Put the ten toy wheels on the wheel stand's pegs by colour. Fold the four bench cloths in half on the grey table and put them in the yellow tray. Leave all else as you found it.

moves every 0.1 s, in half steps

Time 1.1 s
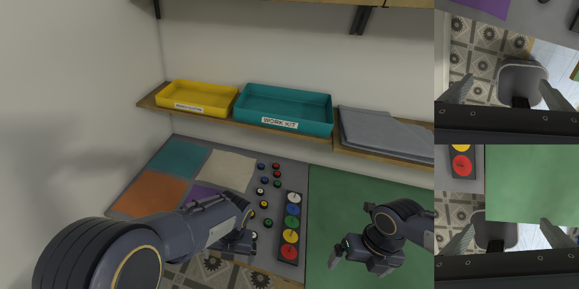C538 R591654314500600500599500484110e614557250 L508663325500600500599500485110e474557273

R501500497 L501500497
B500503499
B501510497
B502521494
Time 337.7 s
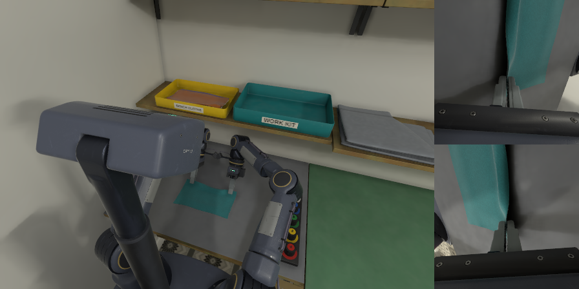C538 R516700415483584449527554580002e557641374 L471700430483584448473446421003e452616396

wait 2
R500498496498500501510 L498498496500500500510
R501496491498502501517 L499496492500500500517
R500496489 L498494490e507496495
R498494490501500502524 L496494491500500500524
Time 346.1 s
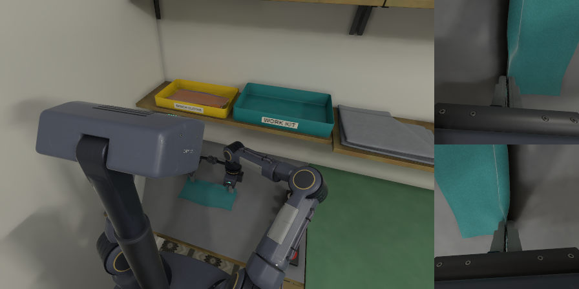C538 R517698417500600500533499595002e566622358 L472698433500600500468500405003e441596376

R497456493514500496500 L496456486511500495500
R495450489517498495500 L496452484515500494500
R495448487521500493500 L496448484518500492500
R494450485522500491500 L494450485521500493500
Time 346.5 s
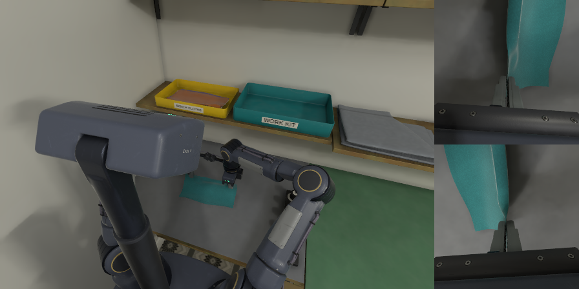C538 R516688415505599514532485594002e566614351 L471688430505599512468513406003e434590367

R495450483520500492500 L493450483521500493500
R495450483521500493500e498466460 L495448483523500493500
R494450485521500493500e498470460 L496448484523500493500
R496448486521500493500 L496448486523500493500
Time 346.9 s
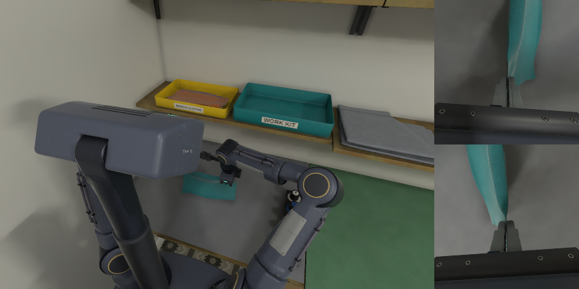C538 R515677412510595529531469590002e565606342 L470677427510595528469530410003e424585356

R495446487521500493500 L495446489523500493500
R497448488523500493500 L495446489521500493500
R498454490518500492500 L495452489519500494500
R496458491517500493500 L496458491517500493500
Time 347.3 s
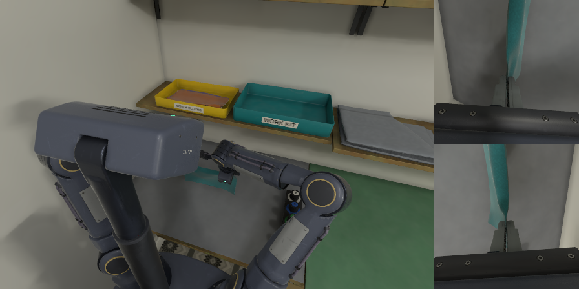C538 R514667410515589543529455584002e562599333 L470666425515589543471545416003e412585348

R497468493511500495500 L497468493511500495500
R498480494507500497500 L500480494508500499500
L500490496
R499496498502500499500 L499496498502500499500
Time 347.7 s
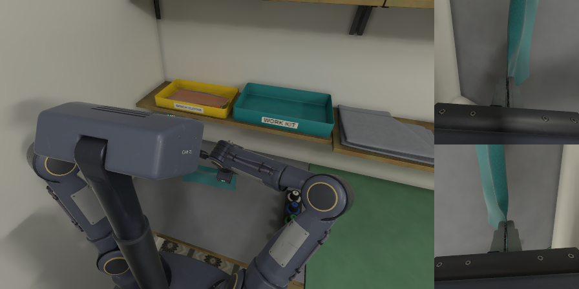C538 R514663409516587547528450582002e561597329 L469663424516587547472549418003e407585345

hold
hold
hold
hold
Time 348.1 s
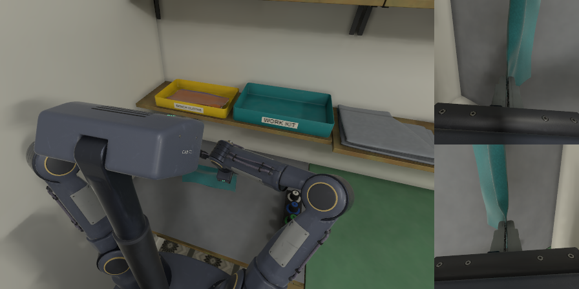C538 R514663409516587547528450582002e561597329 L469663424516587547472550418003e407585345

R501496497 L501494497
R501488497e504490500 L501486497e502488499
R499476498e503480503 L499478498e504476498
R499468498e503468501 L499470498e503466501
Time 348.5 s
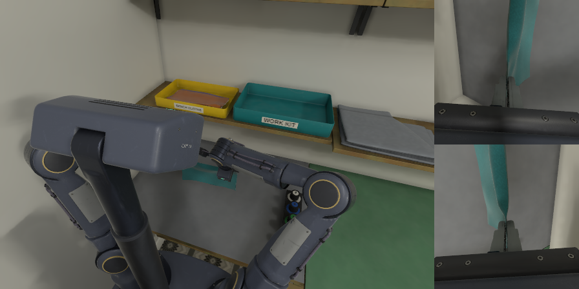C538 R514660409516587547528450582002e561595329 L469660424516587547472550418003e407583345

R499460498e500462500 L499460498e501460502
R499452498e499456498 L499450498e500456500
R499446498e498456496 L499446498e497458499
R499448498e501456497 L499448498e497458499
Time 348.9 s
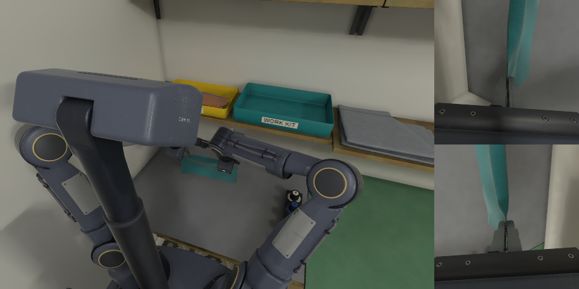C538 R514649409516587547528450582002e561586329 L469649424516587547472550418003e407575345

R499454498e502458499 L499456498e500458500
R502458499e500460500 L499458498e503458501
R500458500e500460500 L499458498e502458499
R499458498e500458500 L501458497e503458501
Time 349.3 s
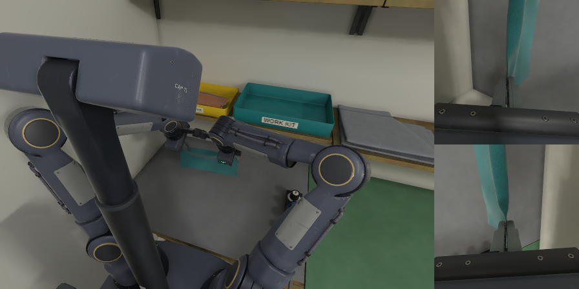C538 R514640409516587547528450582002e561577329 L469640424516587547472550418003e406566344

R498458496e502460499 L501458497e501458502
R501458497e502458499 L499458498e501458502
R501458497e500458500 L499456498e500458500
R499458498e500458500 L499458498e503458501
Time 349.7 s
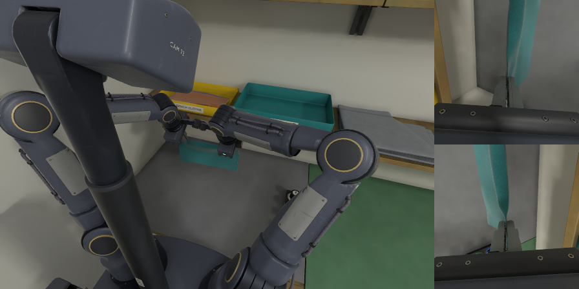C538 R514631409516587547528450582002e561568329 L469631424516587547472550418003e406557345

R499456498e500458500 L499456498e502458499
R499458498e500458500 L499458498e503458501
R499456498e502458499 L501456497e501458502
R499458498e503458501 L499458498e501458502
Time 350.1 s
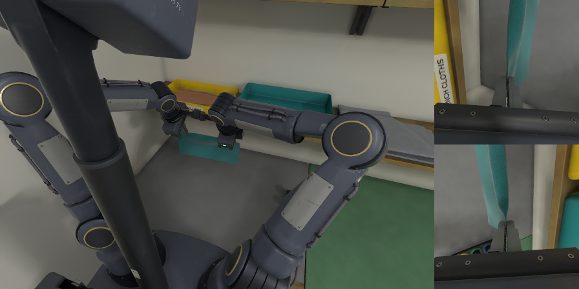C538 R514622409516587547528450582002e561559329 L469622424516587547472550418003e406548345

R499456498e503458501 L499458498e502456499
R499458498e500458500 L499458498e502458499
R499458498e500460500 L501458497e501460502
R499456498e502460499 L499456498e500460500
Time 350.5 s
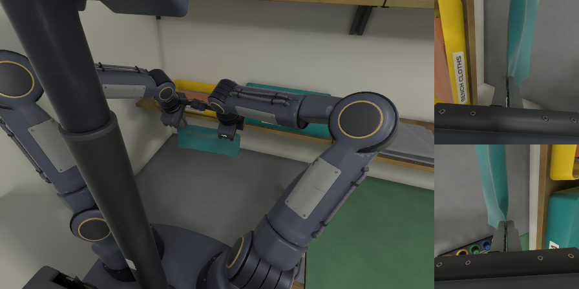C538 R514613409516587547528450582002e561550329 L469613424516587547472550418003e407539345

R501458497e502460499 L499458498e502458499
R501460497e500458500 L501458497e503458501
R499458498e500458500 L499458498e501458502
R499458498e500460500 L499458498e500458500
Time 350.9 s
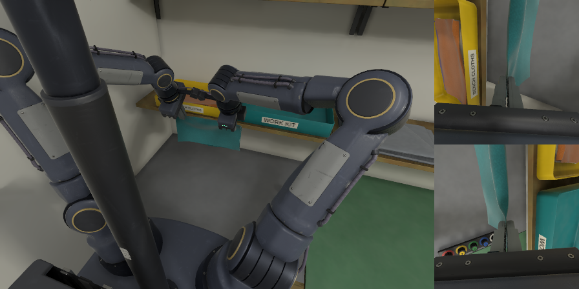C538 R514605409516587547528450582002e561541329 L469604424516587547472550418003e407530345

R499460498e503460501 L499460498e502458499
R499466498e502462504 L498468496e504458500
R499474498e502466504 L498476496e505464502
R499486498e501480502 L501484497e503478503
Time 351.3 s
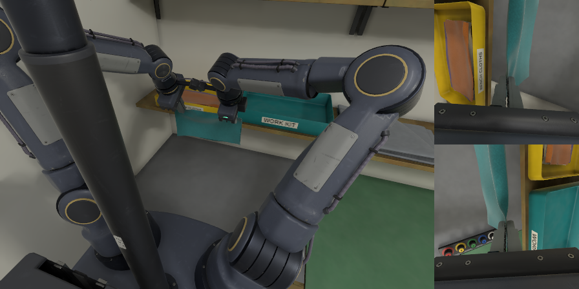C538 R514598409516587547528450582002e561533329 L469598424516587547472550418003e407521345

R499494498e502494499
hold
hold
hold
hold
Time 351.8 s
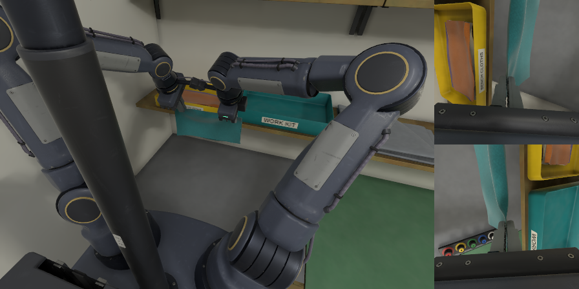C538 R514598409516587547528450582002e561532329 L469598424516587547472550418003e407521345

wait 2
R500490504502500499500 L500492504502500499500
R501482513504500498500 L501482513504500498500
R504472524506500500500 L502470525506500498500
R503462533508500499500 L501462534507498497500
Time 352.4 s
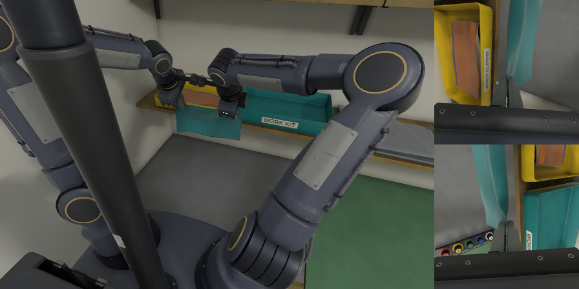C538 R514595412517585549528448581002e561532330 L470595428517586549472552419003e408520345

R503452544509500496500 L501454543509498496500
R499448550511500495500 L499450550512500497500
R495448554516500496500 L495450556516500496500
R492448558519500494500 L490448558519500494500
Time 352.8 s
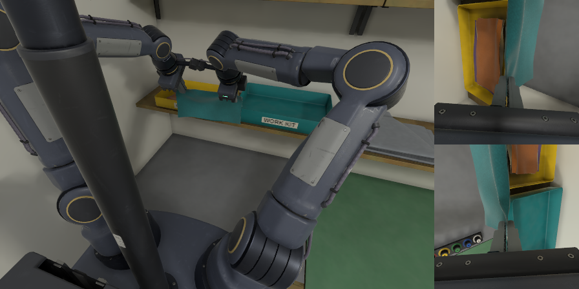C538 R514585423519581556526441576002e558533335 L470585439519581556474559424003e410520346

R487450557521500493500 L486450556519500494500
R485450558521500493500e481510536 L485452556519500494500
R484452561521500493500 L484452561519500494500
R487456562519500494500 L485456563518500492500
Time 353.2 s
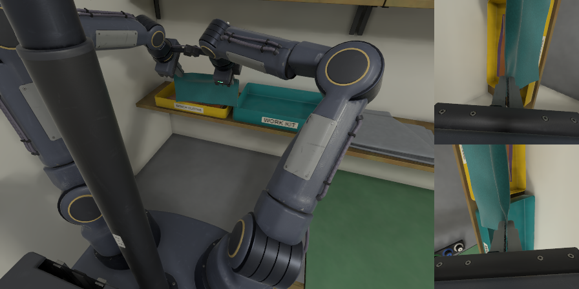C538 R511575436522571567523430567002e554535342 L466575452523572566477570432003e411520348

R486462564518500492500 L486462564518500492500
R487470566517500493500 L487472566517500495500
R490484569514500496500 L490486569514500496500
R491494571512500497500 L491494571512500497500
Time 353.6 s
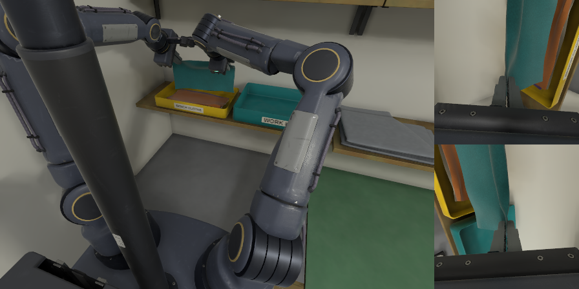C538 R509569451525562574520422559002e547538350 L463569467525562574480578441003e415521353

R492502573512500497500 L492500573511500495500
R492504573512500497500e471534549 L492504573511498495500
R495506571511500495500e471536549 L493506570511498495500
R495508571511500495500e467538546 L496506569512500497500
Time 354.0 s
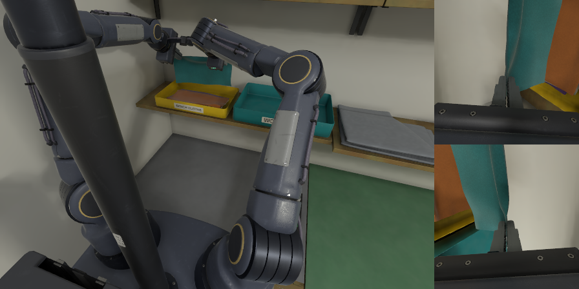C538 R507570467527556578518417553002e541544361 L462570483527556578483583446003e421523363

R499510570512500497500 L499510570512500497500
R501512569510500498500 L503514568509500496500
R506514560507500497500 L506514560507500497500
R507514549507500497500 L506514550506500500500
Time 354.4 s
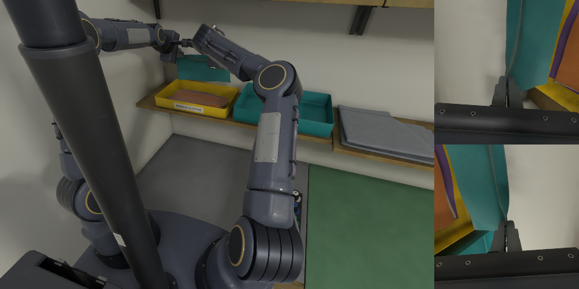C538 R507573482528551581517414548002e533552369 L462574498528551582485586452003e423529375

R508510534 L506510534504500500500
R505506522504498500500 L505504522504500498500
R503502507 L503500507
hold
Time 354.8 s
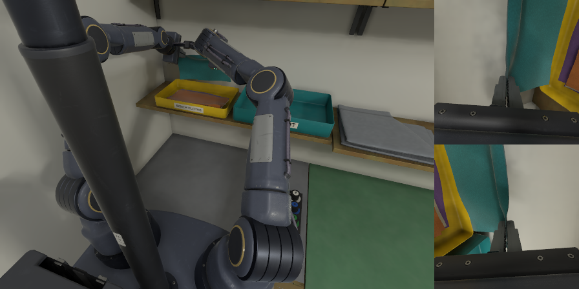C538 R508575488528548583516412546002e531556372 L462576504528549583485587454003e424532381

hold
hold
R501498497
hold
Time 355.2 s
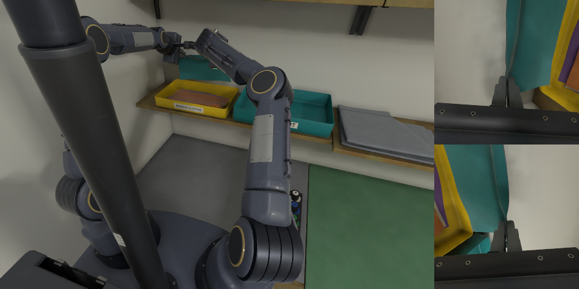C538 R508575488528548583516412545002e531556372 L463576504528549583485587454003e424532381

hold
hold
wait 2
L503496497
R502496495
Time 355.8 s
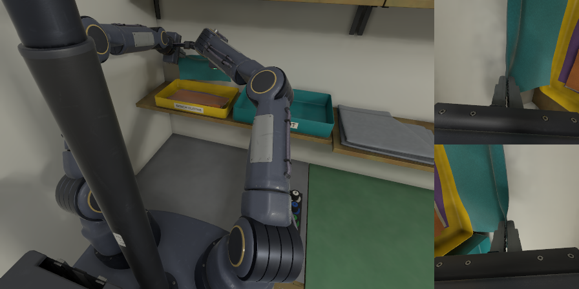C538 R508575488528548583516412546002e531556372 L463575504528549583485587454003e424532381

L503496497
hold
hold
hold
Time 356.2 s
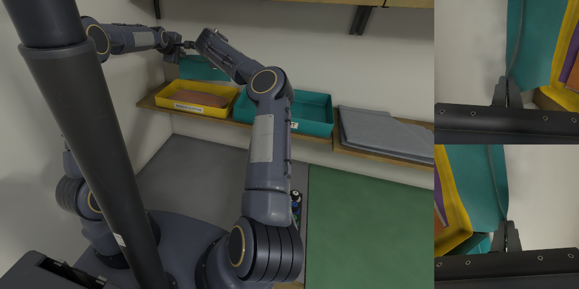C538 R508575488528548583516412546002e531556372 L463575504528549583485587454003e425532381

hold
hold
hold
R501502497 L503502497
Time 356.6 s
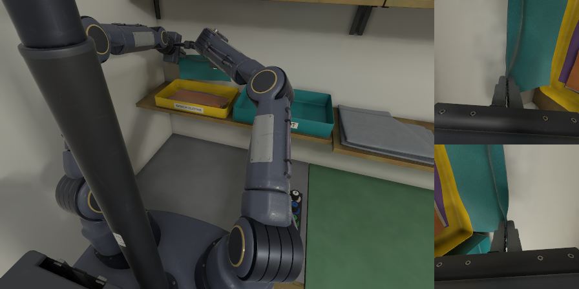C538 R508575488528548583516412545002e531556372 L463575504528549583485587454003e425532381

R502508499 L503508497
R504516498502502499500 L504514498503500501500
R504522498 L504520498
R503528501 L504526500
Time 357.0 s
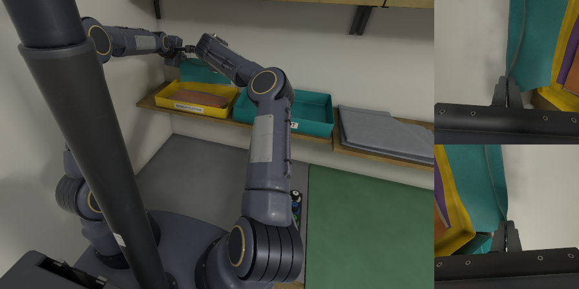C538 R508579489529547583516412545002e531557372 L463579504528548583485588455003e425532381

R503530503499500498500 L504530500
R502532499497500499500e506518510 L502532499498500501500
R500534496496500502500 L500534496496500502500
R500532489493500503500 L497530488491500504500
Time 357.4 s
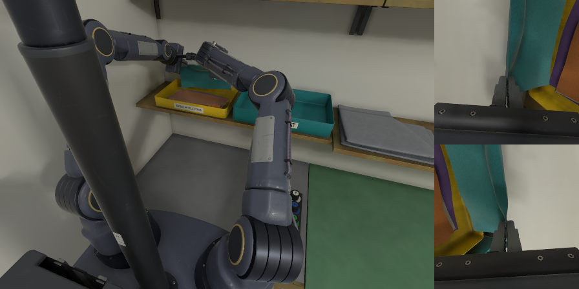C538 R508586489529549582516413547002e533559374 L464587504528550582484587453003e426534383

R497532482487500505500 L496528480487500505500
R494528474485500506500 L494526474484500504500
R492526471485500506500 L492526471484500504500e507498497
R492524471484500504500 L492524471485500506500
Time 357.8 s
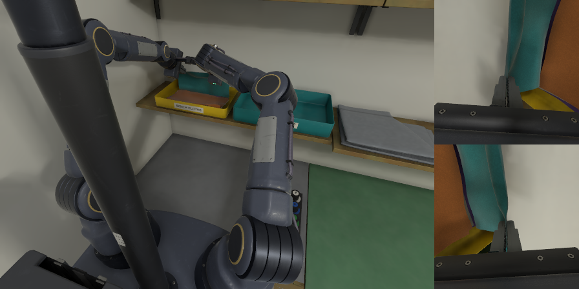C538 R507593484526559576519419556002e534559374 L462593499526560576481580443003e426533383

R492524471484500504500 L494522470485500506500
R491524469485500506500 L491524469484500504500
R491522469485500506500 L489522470484500504500
R491522467484500504500 L491522469485500506500
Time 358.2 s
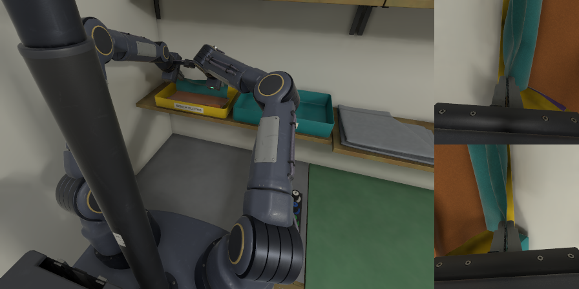C538 R505598478524568569522427564002e535559373 L460598493523569569478573435003e426532381

R491522469484500504500 L491520469487500505500
R491522469485500506500 L491520469487500505500
R491520467485500506500 L491518467484500504500
R491518467485500506500 L492518466484500504500
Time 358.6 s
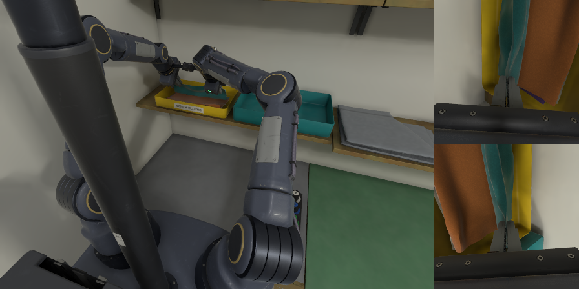C538 R503603472521576561525435572002e537559373 L458603487521577561476564427003e426531380

R490518465487500505500 L491520467487500505500
R490520465486500504500e508508503 L491520467487500505500
R491518467486500504500 L491518467487500505500
R492518471487500505500 L491516469486500504500
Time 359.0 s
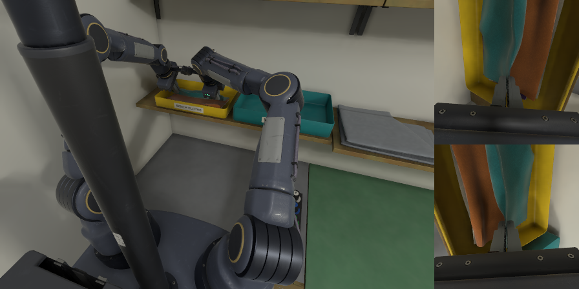C538 R500607465519583553527443578002e538559373 L456607480518583553473556422003e426530378

R494514474489500505500 L494512474490500502500
R495510478493500503500 L494508481493500503500
R496506484494500502500 L496506486
L499502492
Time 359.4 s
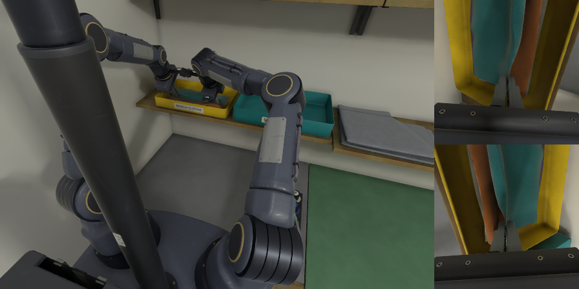C538 R499610462517586549528448581002e539559372 L454610477516585549473552419003e425530378

L500498496498500501500
hold
R500498496
hold
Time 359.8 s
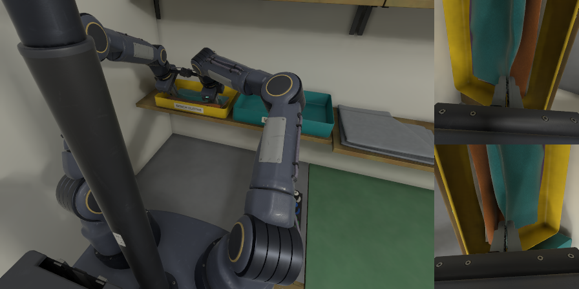C538 R499610462517586549528448581002e539559373 L454609477516586549472551419003e425530378

R501498497
hold
hold
R500500494 L500498496502500499500
R499500492500500500511 L499500492502502499512
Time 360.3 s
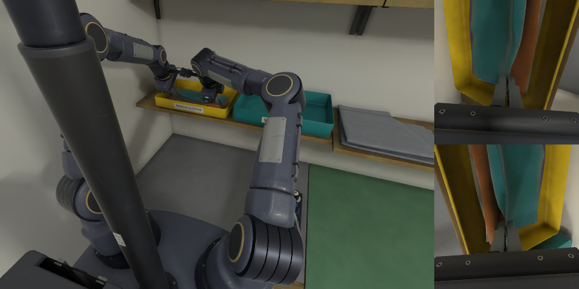C538 R499610462517586549528448581002e539559372 L454610477517585549473552419003e425530378

R498498490498500501500 L497500488500502500500
R498498490496500502515 L498498490496500502516
R499496492494500502500 L501496493494500502500
R500494496491500504500 L502494495493500503500
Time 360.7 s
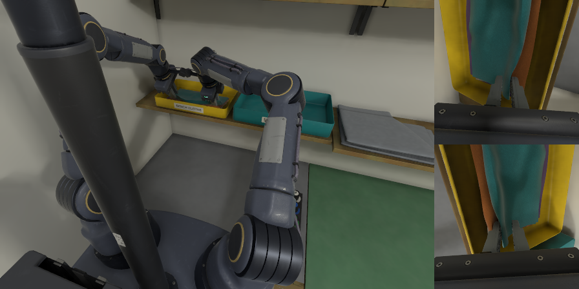C538 R499609460516587546529451583017e539559372 L454609475516587547471549418019e425529377

R499496492489500505500 L499496492488500503500
R498500484486500504500 L496498486486500504500
R497500482484500504500 L495500483485500506500
R497498482484500504500 L495500483483500507500
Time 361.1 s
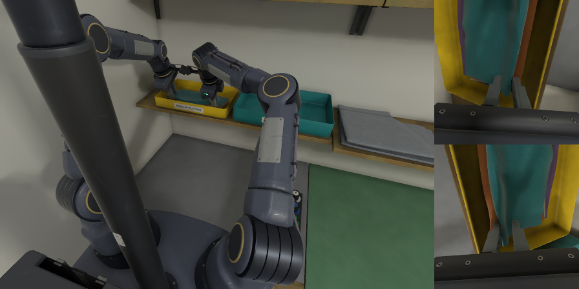C538 R498609458513592536530461587017e537560374 L453609473513592537470539413019e426530378

R498498484485500506500 L498500484483500507500
R496498486487500505500 L498498486487500505500
R497496488489500505500 L498492490489500505500
R499490492491500504500 L499488492490500502500
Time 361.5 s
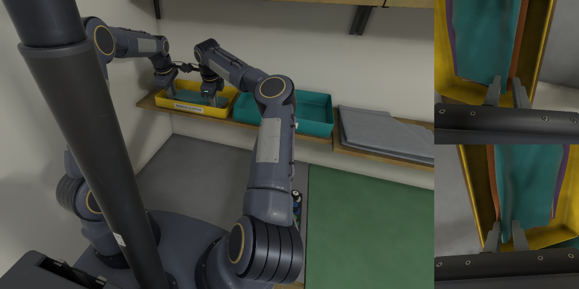C538 R497609456509596528531471590017e535562375 L452609471509596528469530410019e428532381

R500484496494500502500 L500484494
R501478497 L500480496
R500474496502500499500 L500474496503500501500
R501472497504500498500 L501472497504500500500
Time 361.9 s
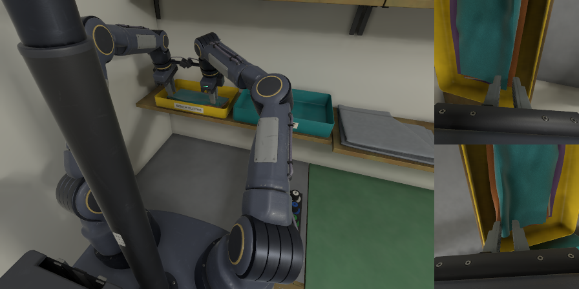C538 R497604456509596527531472591017e533561375 L452604471509596528469529410019e427531380

R501472497506500498500 L501470497504500498500
R501474497 L501472497504500498500
R503482497 L501482497504500498500
R503494497502500499500
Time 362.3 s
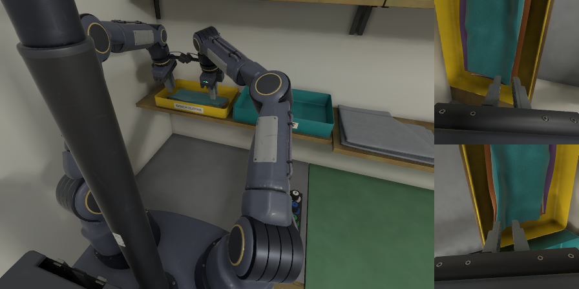C538 R497600456510595529531470590017e532559374 L452600471510595530469532410019e426530378

hold
hold
hold
R500494489 L500496489
R500492480e516498496 L501492482
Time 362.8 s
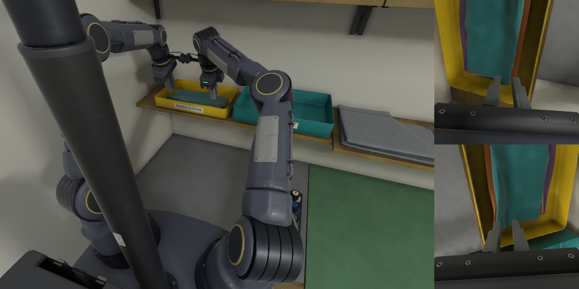C538 R497600455510595529531469590017e533558373 L452600470510595530469532410019e426530378

R501488467502500499500 L499486472503498501500
R504484457 L499484461
R504480446504500498500 L499482451503500501500
R508480440504500498540 L501482445503500501540e487480453
